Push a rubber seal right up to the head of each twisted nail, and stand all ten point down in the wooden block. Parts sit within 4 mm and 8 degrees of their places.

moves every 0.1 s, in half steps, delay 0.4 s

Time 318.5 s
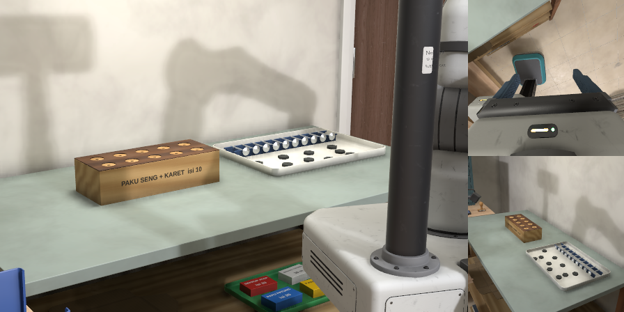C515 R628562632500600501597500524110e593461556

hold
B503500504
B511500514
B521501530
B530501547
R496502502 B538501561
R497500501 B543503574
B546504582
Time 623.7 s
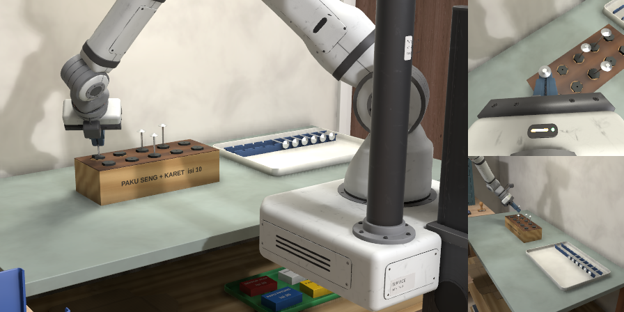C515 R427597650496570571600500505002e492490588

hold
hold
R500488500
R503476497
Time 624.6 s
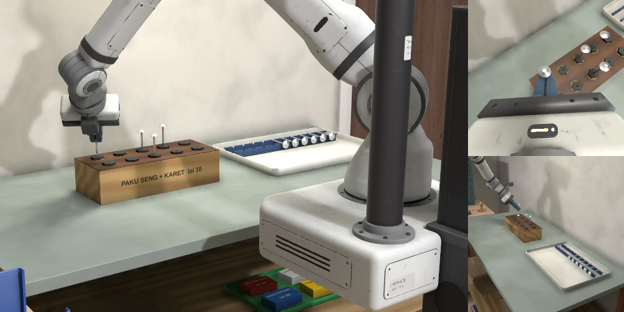C515 R427593648496570571600501505002e494488587

R513514483
R503514497
hold
hold
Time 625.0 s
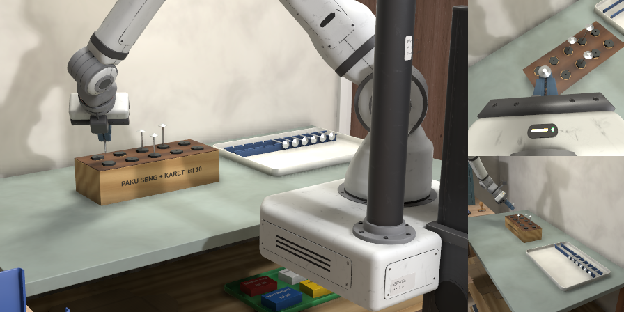C515 R434592639496570571600501505002e498483582

hold
R500502500
R502504500500500502500
R502508500
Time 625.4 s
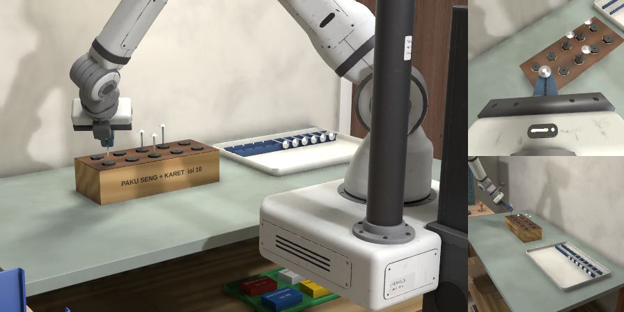C515 R434594639496570571600500505002e497484582

R500510500
R498510500
R499506498
R500506498
R500508500498500500500
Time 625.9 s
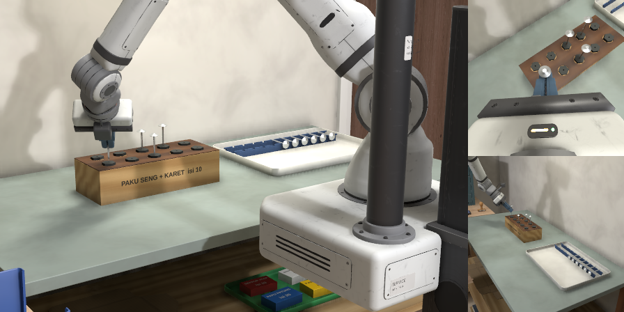C515 R434596639495570571600501505002e496485582

R500512502
R500512502498500500500
R501514502
hold
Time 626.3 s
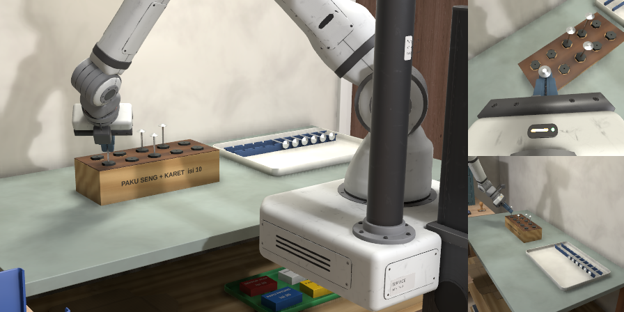C515 R434597638495570571600501505002e496485583

hold
hold
hold
hold
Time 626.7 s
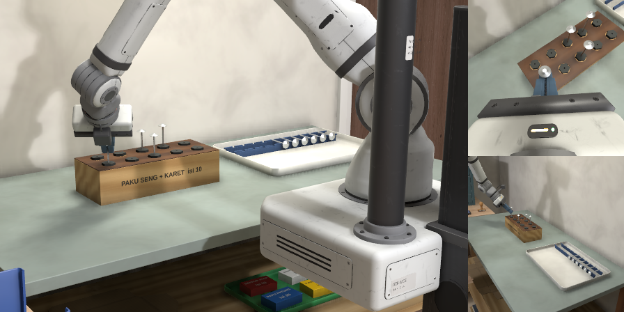C515 R434598639495570571600501505002e495486583

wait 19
R500506500
R500500500500500500513
hold
hold
hold
R500496498
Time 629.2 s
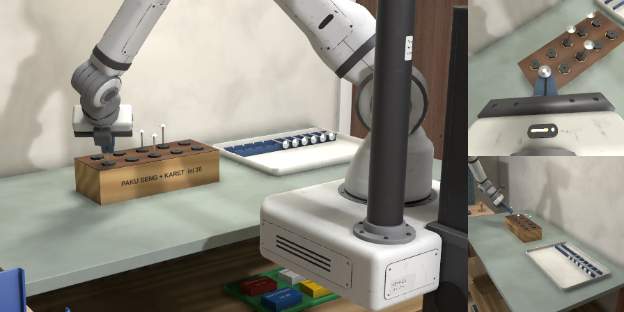C515 R434598639495570571600501505002e496485583

R501488488
R503478478500500500485
R503468470498500500500
R503464470494500499500
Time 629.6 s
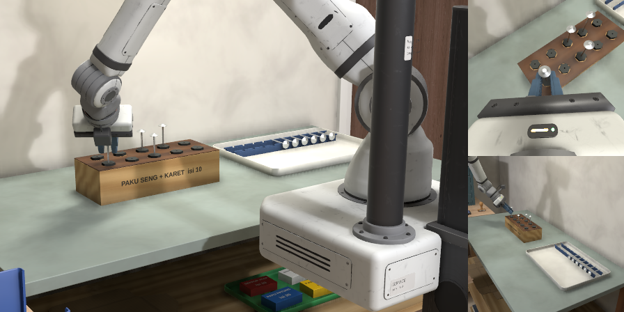C515 R434597638495570571600501505015e496485582

R503468478484500498500
R501476486472500497500
R500478494466500498500
R500480498464500497500
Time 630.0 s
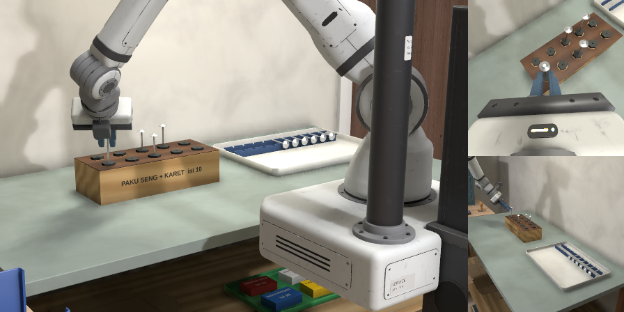C515 R434591633495572569600501505002e500481579

R501484504464500497500
R499488512464500497500
R498494518464500497500
R498502518464500497500
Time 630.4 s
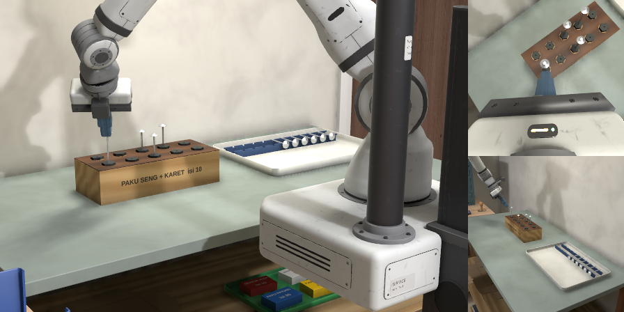C515 R435586631497586551600500505000e506477582

R498504518464500497500
R498504518465500499500
R498504516467500500500
R499504512471500499500
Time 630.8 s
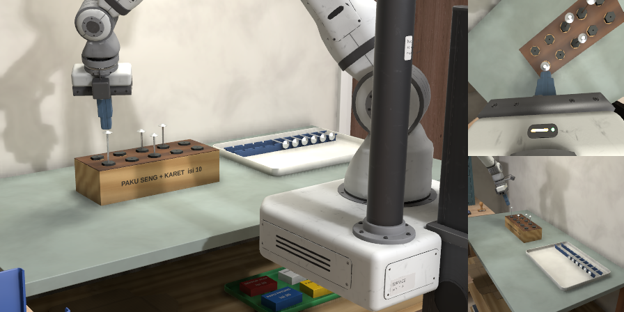C515 R434585634499596526600500505000e507477589

R500502506484500498500
hold
R500498500500500500500
hold
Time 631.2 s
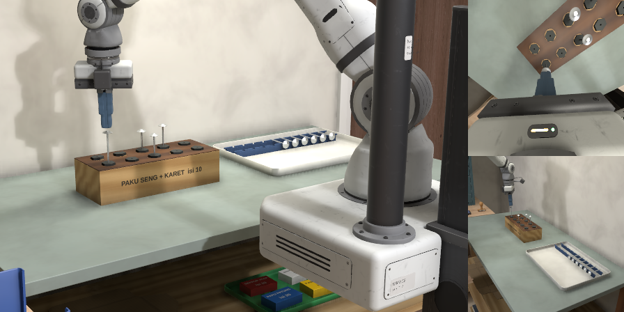C515 R434586638499600502600500505000e506482597

R500502500
R500504498
R500508498
R500514500
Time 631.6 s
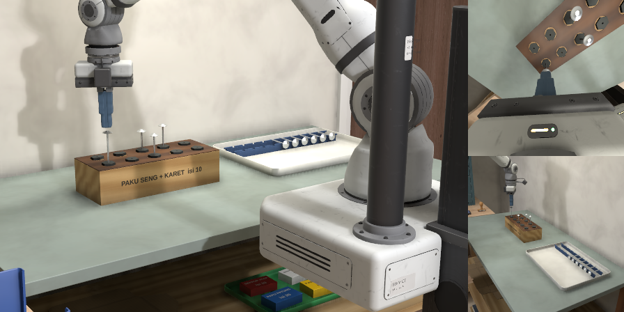C515 R434586638500600500600500505000e505482598

R500522500
R500524500
R500534500
R500538500
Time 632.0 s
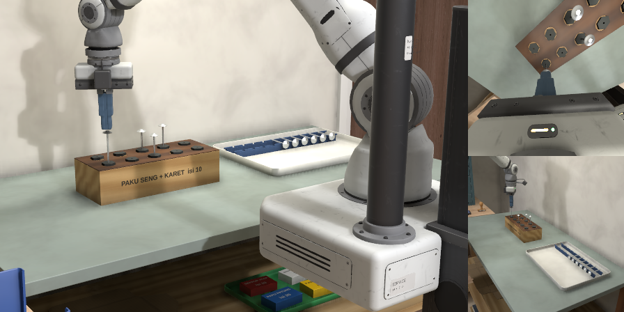C515 R434587638500600500600500505000e505483598

R502540500
R502544500
R502546500
R502546500
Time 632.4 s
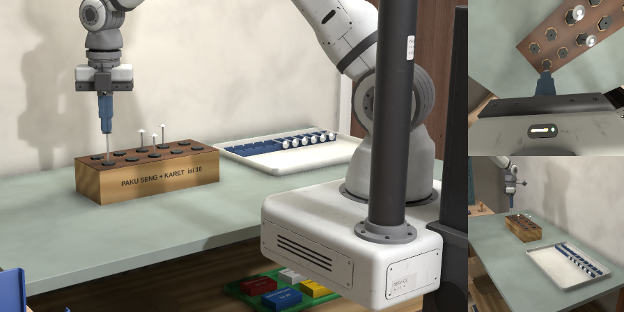C515 R434588638499600501600501505000e504483599

R502548500
R502550499
R502550499
R500552500
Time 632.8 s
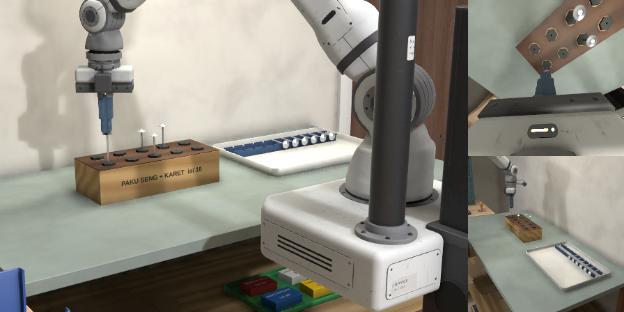C515 R434588638498600501600501505000e504483599

R500552500
R502552500
R502552500
R502550500
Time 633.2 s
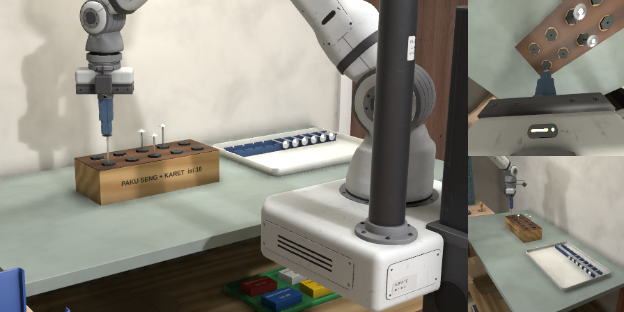C515 R434589638498600501600501505000e504484599

hold
hold
hold
hold
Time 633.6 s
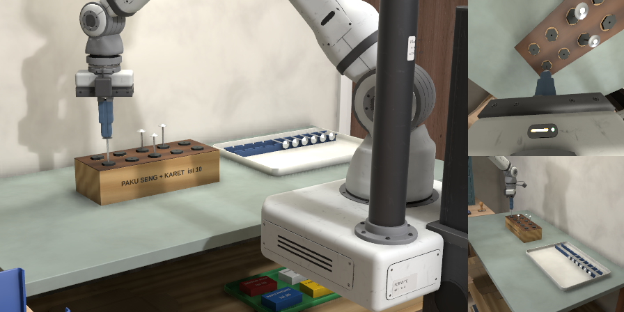C515 R434590638498600501600501505000e503484599

hold
hold
hold
R502524500
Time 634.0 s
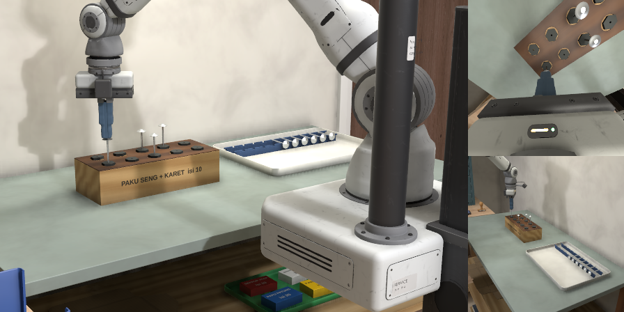C515 R434591638499600501600501505000e503484599

R502504500499502498518
R507480506496512499500
R515458514494524500500
R531462526491532502500
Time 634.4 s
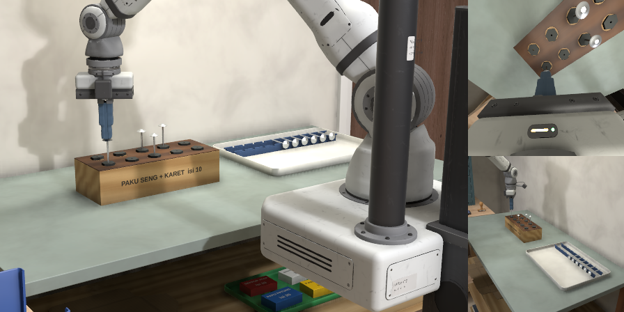C515 R434591638499600500600501505000e503484599

R542484539489534501500
R546498547487536501500
R546500547489536501500
R547500543491536504500
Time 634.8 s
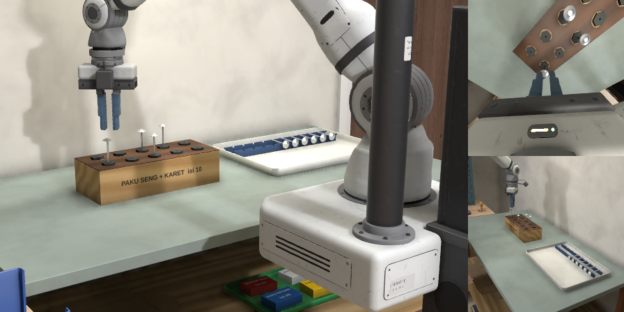C515 R437585641499600496600501490018e507482600

R547500543491536504500
R544500546491536504500
R544500546490534506500
R544500546490534506500
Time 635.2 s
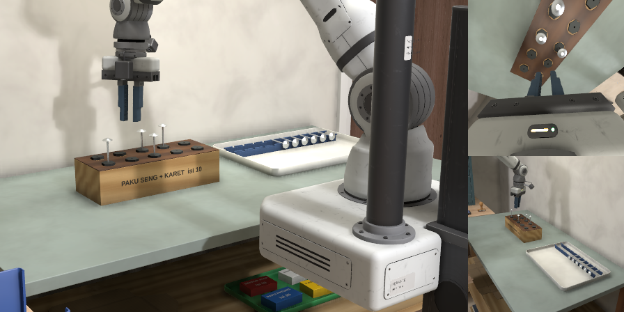C515 R447585651495599488593501464018e513481607

R544500546492536506500
R544500546492536506500
R544500546492536506500
R544502546494536507500
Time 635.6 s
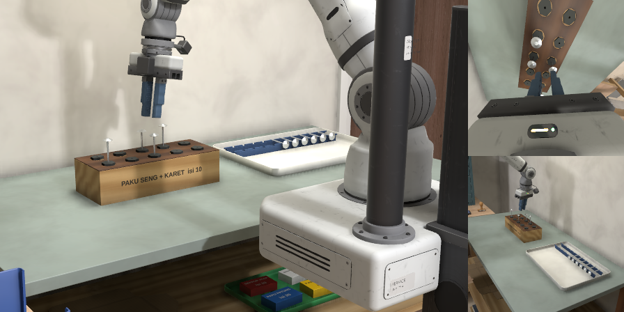C515 R457585661487598483580500441018e520480612

R544502548494536509500
R544502548496536509500
R544504548496536509500
R542506548496534509500
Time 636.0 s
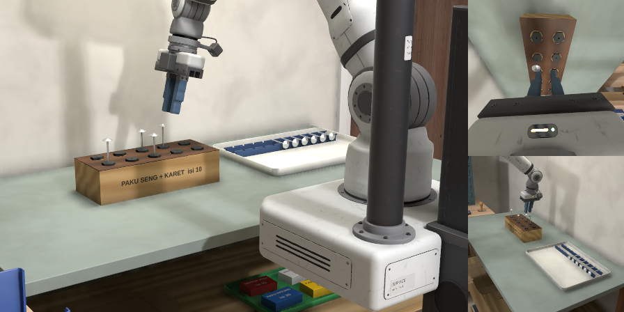C515 R467585671477596483561500421018e526479617

R544508548496534509500
R543510550498536510500
R543512550500536510500
R544514548500536510500
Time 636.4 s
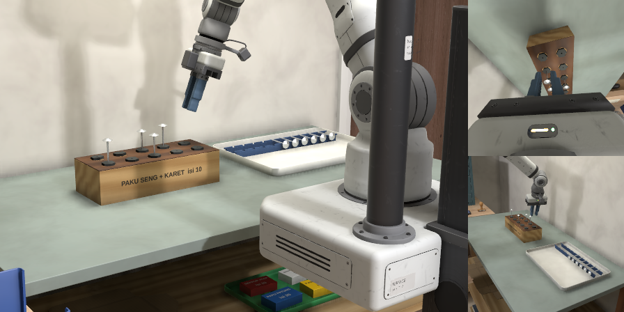C515 R476586682466593487538500408018e533479621

R544514548499536512500
R543514550499536512500
R543514550500536510500
R543514550502536509500
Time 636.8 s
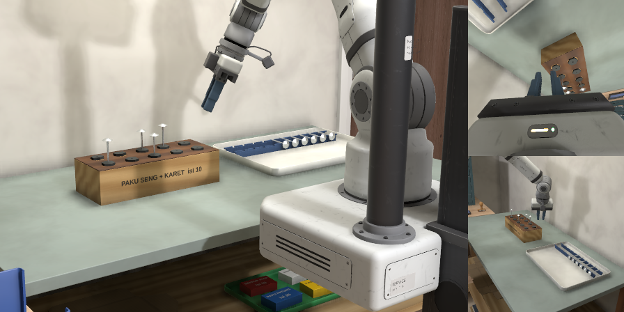C515 R485588692457590495512501401018e539480625

R545514551504536509500
R545514552503536511500
R545514552503536511500
R545514552504536509500
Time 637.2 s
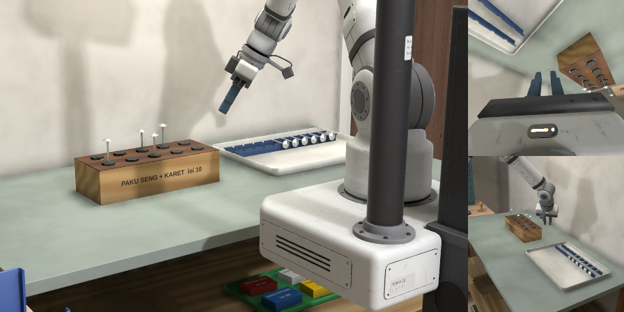C515 R495591703450586508485500401018e545482629

R545514551504536509500
R547514551506534510500
R549512551506534508500
R549512551506536508500
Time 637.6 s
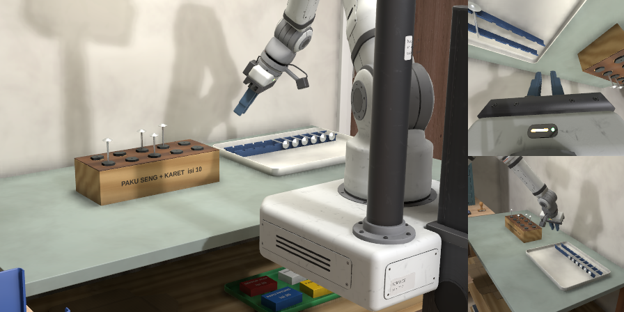C515 R505594715447582524459500409018e549484633

R546514553508538508500
R547518551509536506500
R546524549509534506500
R539538541507528506500
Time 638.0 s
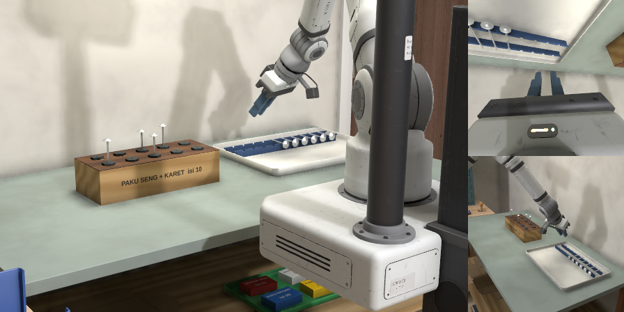C515 R515597726450577541436500423018e553487636

R531552533503520503500
R519552521501510502500
R510540511
R504522501502500500500
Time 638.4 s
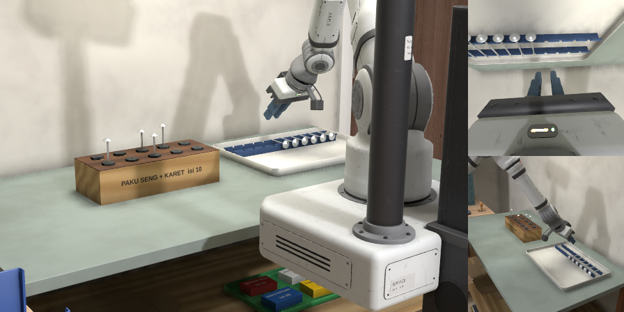C515 R525603736459572556420500441018e555492641

hold
hold
hold
R500516500
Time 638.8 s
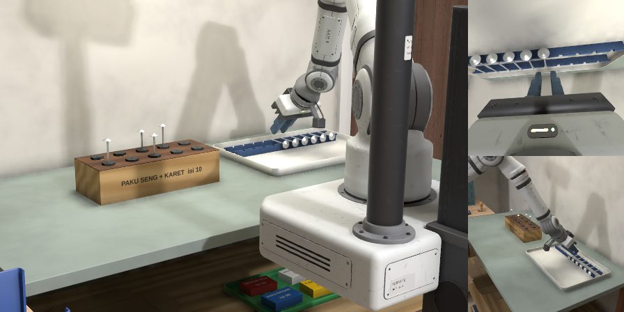C515 R528612739460571558417500444018e556498646

R500530500
R500532500
R500522500
R500514498
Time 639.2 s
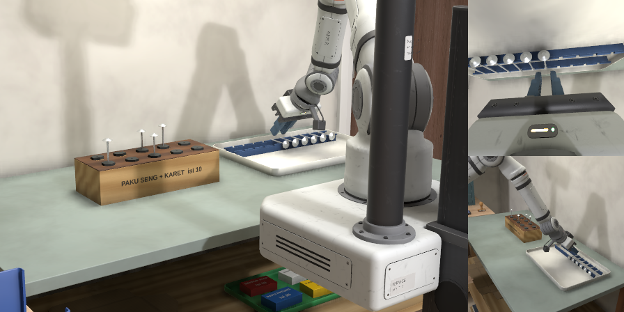C515 R528613739460571558417500444018e556499647

R500508500
hold
hold
R500500498500500500482
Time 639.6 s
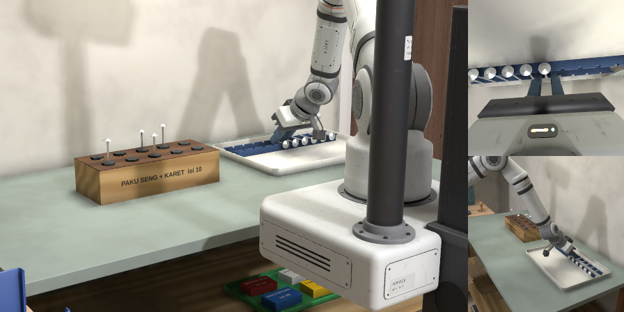C515 R528619739460571558417500444018e556502649

hold
hold
hold
hold
hold
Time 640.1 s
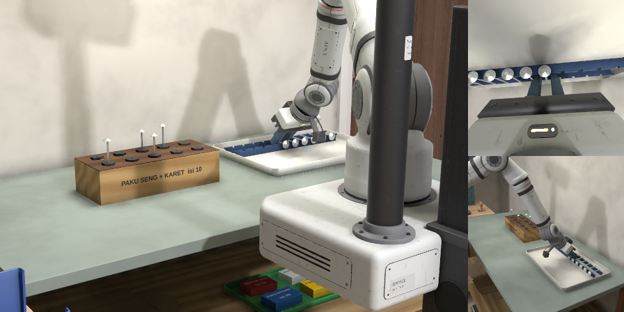C515 R528619739460571558417500444014e556502650

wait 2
R500486500
R500470500498498500500
R499460498495488495500
R497460495492476490500
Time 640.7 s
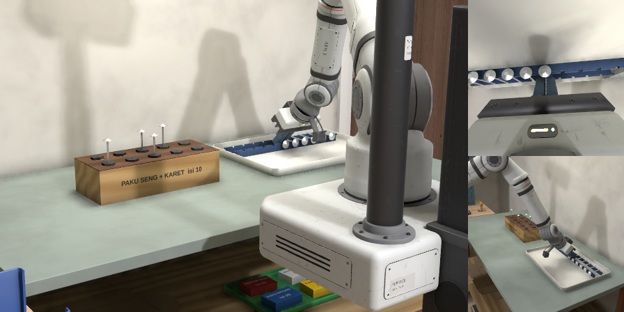C515 R528619739460571558417500444002e556502650

R497460495489470487500
R500456494487470486500
R502456492485468486500
R502456492485468486500
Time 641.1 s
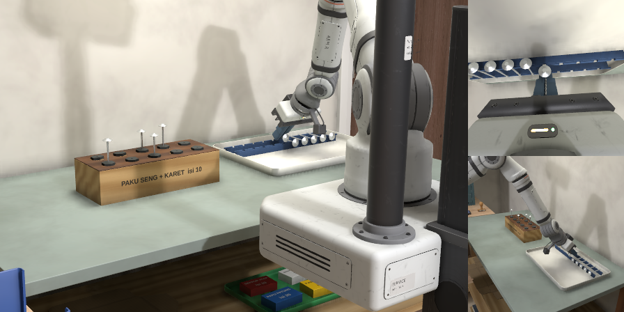C515 R527613738459573554421501439002e557498647

R502458492487468484500
R502456492488468483500
R500456492490468483500
R498456491492470482500
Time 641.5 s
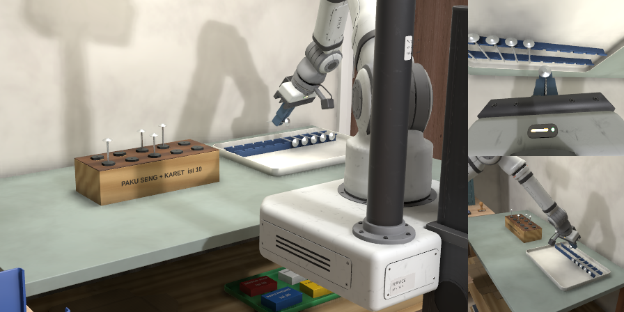C515 R527604737456582537437501422002e558495645

R495458486494470482500
R492458483494468482500
R487462478494468482500
R482466475492468482500
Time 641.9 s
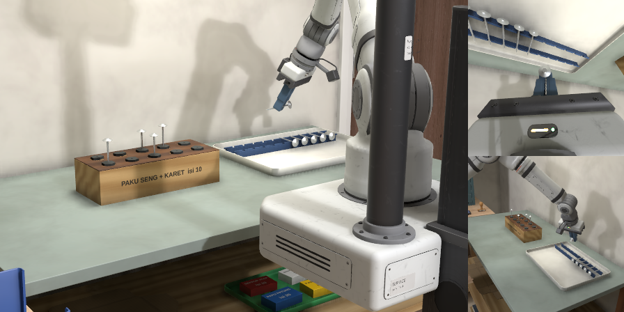C515 R527594736460589520457501410002e557494644

R477474469494468482500
R475482467499470481500
R474488465501470482500
R471492466501468482500
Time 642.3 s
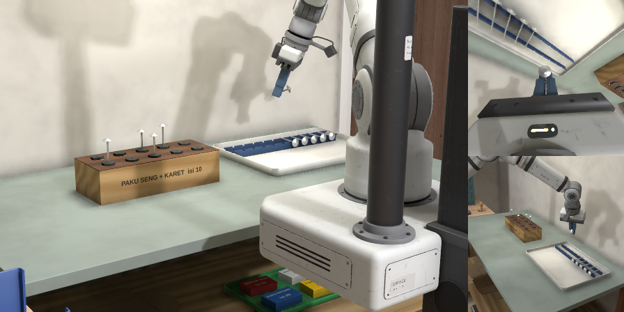C515 R525585732470595508479501402002e553493642

R471496466501468482500
R471500466501468480500
R471498466503468480500
R471498466502470482500
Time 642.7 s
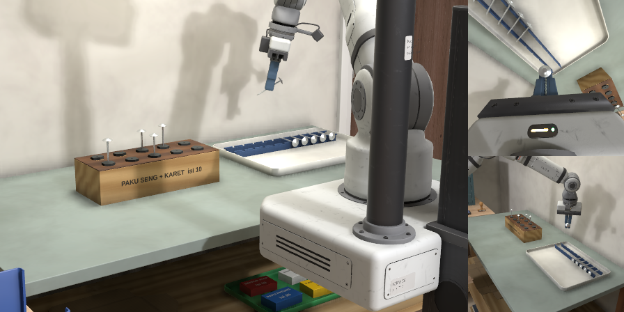C515 R519582725482598501503501400002e547490639

R471500468504470483500
R471500468508470484500
R470498470510468484500
R470498470510468484500
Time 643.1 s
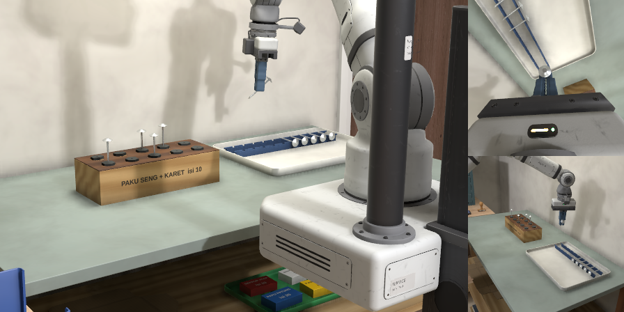C515 R513581717497600500527501404002e540488634

R470500470508468484500
R470498470508470484500
R470498470510470484500
R470498472512468486500
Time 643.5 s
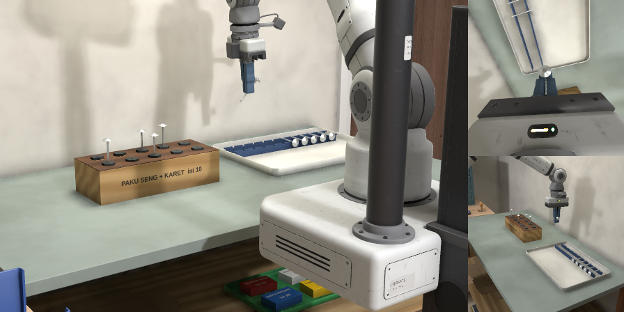C515 R507582710509599507548501413002e535484628

R468498471514468487500
R468498471515470489500
R466498471517470490500
R468498471515468489500
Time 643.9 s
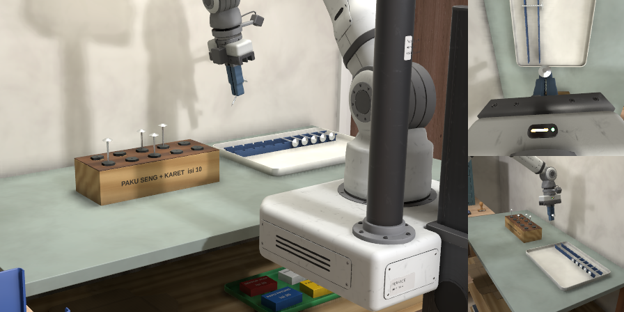C515 R500581704518597517568500426002e530481622

R466496471515468489500
R466498471515470489500
R466498473517470492500
R466498473518468494500
